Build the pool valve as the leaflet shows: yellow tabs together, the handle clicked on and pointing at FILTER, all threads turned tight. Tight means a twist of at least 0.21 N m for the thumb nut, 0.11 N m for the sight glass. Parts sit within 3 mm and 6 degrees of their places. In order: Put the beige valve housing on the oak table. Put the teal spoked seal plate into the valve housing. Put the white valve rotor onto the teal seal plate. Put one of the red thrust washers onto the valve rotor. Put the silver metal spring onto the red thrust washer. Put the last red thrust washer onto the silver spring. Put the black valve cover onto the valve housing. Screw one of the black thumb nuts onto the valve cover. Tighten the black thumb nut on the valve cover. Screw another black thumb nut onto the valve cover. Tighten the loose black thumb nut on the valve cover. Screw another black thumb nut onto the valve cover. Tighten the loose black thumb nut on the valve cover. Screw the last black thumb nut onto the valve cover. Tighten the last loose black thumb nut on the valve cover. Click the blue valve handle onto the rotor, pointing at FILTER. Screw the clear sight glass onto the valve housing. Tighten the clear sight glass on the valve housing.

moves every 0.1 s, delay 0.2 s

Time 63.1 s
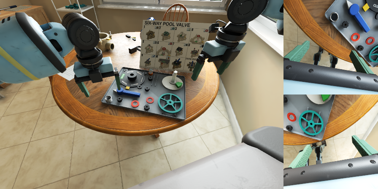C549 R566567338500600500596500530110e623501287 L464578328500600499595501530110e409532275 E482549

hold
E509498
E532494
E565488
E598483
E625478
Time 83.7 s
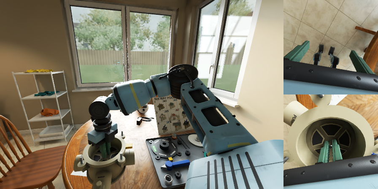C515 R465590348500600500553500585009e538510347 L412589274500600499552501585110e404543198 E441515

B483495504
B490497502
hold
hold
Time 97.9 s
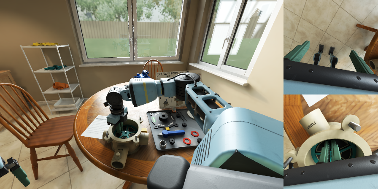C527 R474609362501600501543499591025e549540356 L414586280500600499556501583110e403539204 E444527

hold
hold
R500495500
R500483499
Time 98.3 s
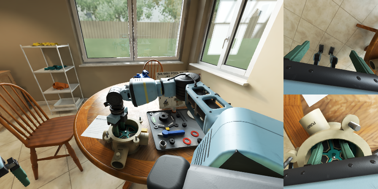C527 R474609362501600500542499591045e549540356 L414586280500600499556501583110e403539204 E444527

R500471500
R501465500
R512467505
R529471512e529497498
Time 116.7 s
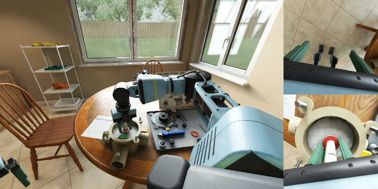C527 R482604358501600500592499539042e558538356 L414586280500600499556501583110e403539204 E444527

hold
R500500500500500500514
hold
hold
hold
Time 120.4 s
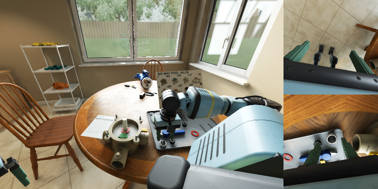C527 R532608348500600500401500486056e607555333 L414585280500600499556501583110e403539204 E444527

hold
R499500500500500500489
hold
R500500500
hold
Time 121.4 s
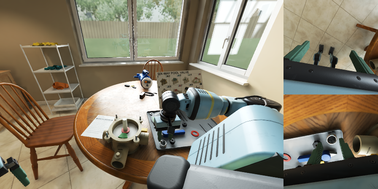C527 R531610349500600500402500480045e607555334 L414585280500600499556501583110e403539204 E444527

R500521501e499495502
R500520501
R499512500
R500504500
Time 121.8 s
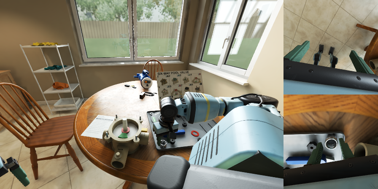C527 R531619350500600500405500469045e606553335 L414585280500600499557501583110e403539204 E444527

hold
hold
R500500500500500500460
R500500500500500500460
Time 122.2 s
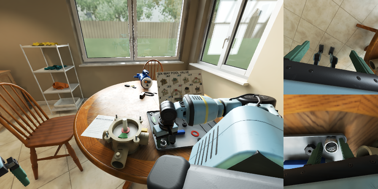C527 R531621350500600500405500469045e606553335 L414585280500600499557501583110e403539204 E444527

R500500500500500500460
hold
R500498500
R500488500
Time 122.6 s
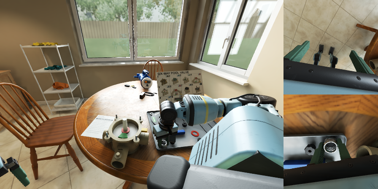C527 R531621350500600500405500469034e606553335 L414585280500600499556501583110e403539204 E444527

R499475500
R497463500
R494455500
R489453501
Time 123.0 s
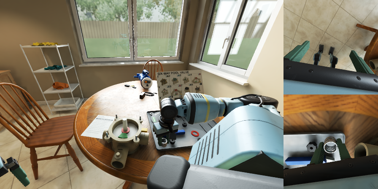C527 R531612350500600500405500469034e606554334 L414585280500600499556501583110e403539204 E444527

R482454503
R475458504
R468462505500499500500
R463469506
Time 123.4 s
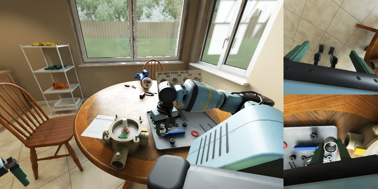C527 R525594351500600500405500469034e599550341 L414585280500600499556501583110e403539204 E444527

R458475507
R454481508
R453486508e456477515
R452491508e456482512
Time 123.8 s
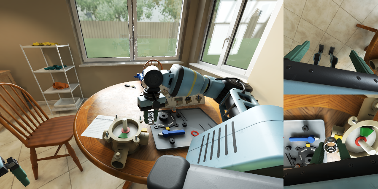C527 R506581354501600500405501468034e581538350 L414585280500600499556501583110e403539204 E444527

R453495507e456485509
R460497506e463490506
R471499505e473493503
R485500503
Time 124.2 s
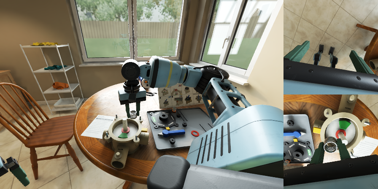C527 R488578357501600500405501468034e563531354 L414585280500600499556501583110e403539204 E444527

hold
hold
hold
R500507500499500500500
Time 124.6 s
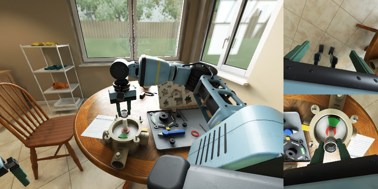C527 R483578358500600500405500468034e559530355 L414585280500600499556501583110e403539204 E444527

R500514500
R500517501
R500518500
R500524500
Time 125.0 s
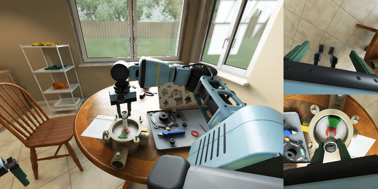C527 R483582358500600499405500468034e559532355 L414585280500600499557501583110e403539204 E444527

R500529500
R500529500
R500524500
R499518500
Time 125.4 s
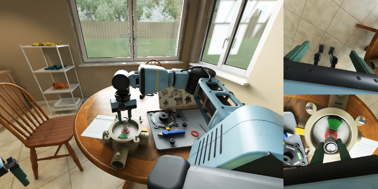C527 R483592358500600499405500468034e559535355 L414585280500600499556501583110e403539204 E444527

R500512500
R500506500
hold
hold
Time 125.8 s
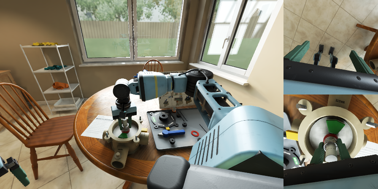C527 R483600358500600499405500468034e559536355 L414585280500600499556501583110e403539204 E444527

R500499500500500500528
hold
hold
hold
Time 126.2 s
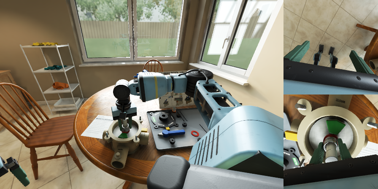C527 R483600358500600499405500468051e559536355 L414585280500600499556501583110e403539204 E444527

R500498500
R500488500
R500477500e502495499
R500470500e502494499
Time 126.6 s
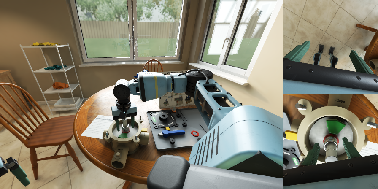C527 R483597358500600499405500468062e559535355 L414585280500600499556501583110e403539204 E444527

R502468500e502494499
R511467501500501500500
R524470502500502500500
R539483505500503500500
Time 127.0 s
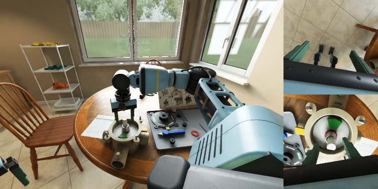C527 R484584358500600500405500469062e562533355 L414585280500600499556501583110e403539204 E444527

R549498506500504499500
R553510507500506499500
R552515507500507500500
R551518506499508500500
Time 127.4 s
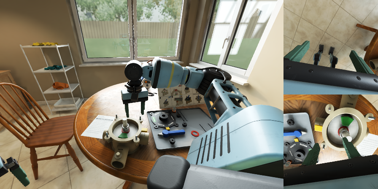C527 R504581360500600500403500475062e579538351 L414585280500600499557501583110e403539204 E444527

R551519506500509499500
R550521506500510499500
R550521506500510500500e538523472
R550521506500509500500
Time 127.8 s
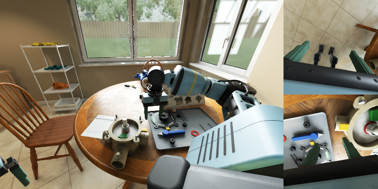C527 R523588363500600500401500486062e598549341 L414585280500600499556500583110e403539204 E444527

R550521506500509499500
R550521506500509499500
R550521506500509500500
R551521506500508500500
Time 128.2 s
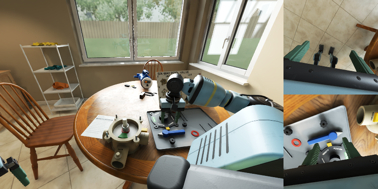C527 R545597365500600500400500500062e612558327 L414585280500600499556501583110e403539204 E444527

R551519506500507499500
R551516507500505499500
R549514507500504500500e514504473
R539510505
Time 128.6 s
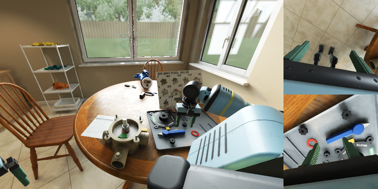C527 R567606367500600499401500511062e621565312 L414585280500600499556501583110e403539204 E444527

R528505503
R515501502501501499500
hold
R500500500500500500500
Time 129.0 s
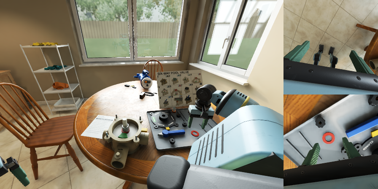C527 R582609369500600500401500515062e624565306 L414585280500600499556501583110e403539204 E444527

hold
hold
R499514501
R499528502
R500532503
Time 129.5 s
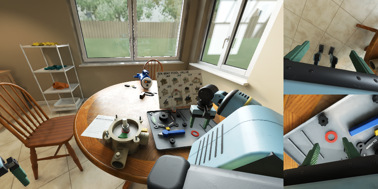C527 R582610369500600500401500515062e624566306 L414585280500600499556501583110e403539204 E444527

R500528502
R500517501
R500505500501500500500
hold
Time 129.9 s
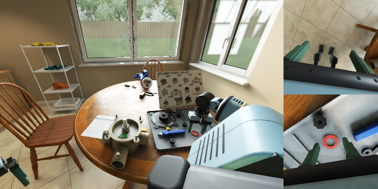C527 R582622370500600499401500514062e624567305 L414585280500600499556501583110e403539204 E444527

hold
R500500500500500500460
R500500500500500500460
R500500500500500500460
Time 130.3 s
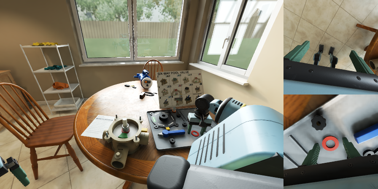C527 R582623370500600500401500514062e624568305 L414585280500600499556501583110e403539204 E444527

R500500500500500500460
R500500500500500500490
R500500500500500500490
R500498500500500500490
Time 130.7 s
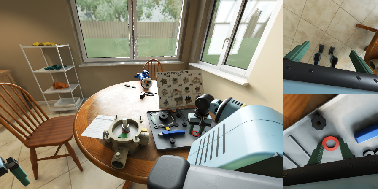C527 R582623370500600500401500514042e624568305 L414585280500600499556501583110e403539204 E444527

R499488499
R494477499
R480471498
R466471496
R457474495
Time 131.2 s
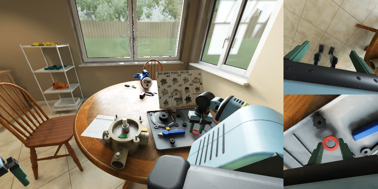C527 R578614370500600500401500515042e623566307 L414585280500600499556501583110e403539204 E444527

R454476494
R453478494
R453479494
R452480494
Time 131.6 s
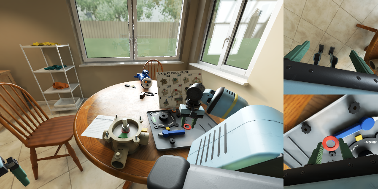C527 R559604367500600501401500514042e618563319 L414585280500600499556501583110e403539204 E444527

R452480493
R452481493
R452482494
R452482494
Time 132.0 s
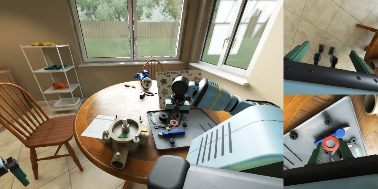C527 R539595365500600500401500514042e607556333 L414585280500600499556501583110e403539204 E444527

R452482494
R451483494
R451484494
R450485493
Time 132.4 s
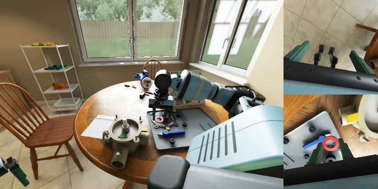C527 R518588362501600500401501515042e592545345 L414585280500600499556501583110e403539204 E444527

R450485493e456477516
R450487493
R452490494
R459495495
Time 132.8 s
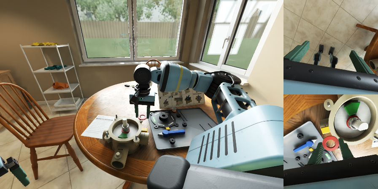C527 R499582360501600500401501515042e572534353 L414585280500600499556501583110e403539204 E444527

R469500496
R483501498
hold
hold
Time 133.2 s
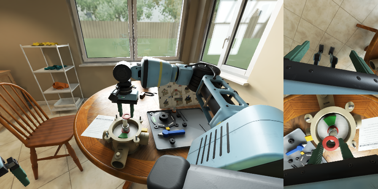C527 R482580358501600500401501515042e559529354 L414585280500600499556501583110e403539204 E444527

R501500500
R500501500
R500506499499500500500
R501512499
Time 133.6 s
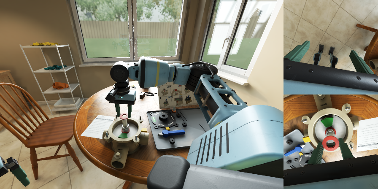C527 R482581358500600500401500515042e559530354 L414585280500600499557501583110e403539204 E444527

R501516500
R500518500
R500520499
R500520500
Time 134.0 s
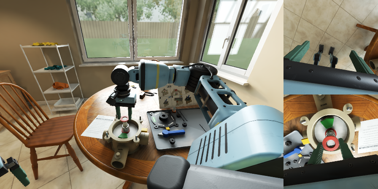C527 R482586358500600499401500515042e559531355 L414585280500600499556501583110e403539204 E444527

R500517500
R500512500
R500506500
hold
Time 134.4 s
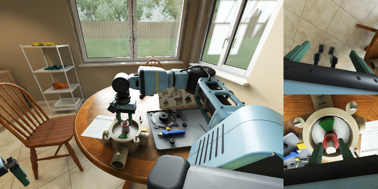C527 R482594358500600499401500515042e559533355 L414585280500600499556501583110e403539204 E444527

hold
R500501500500500500540
hold
hold
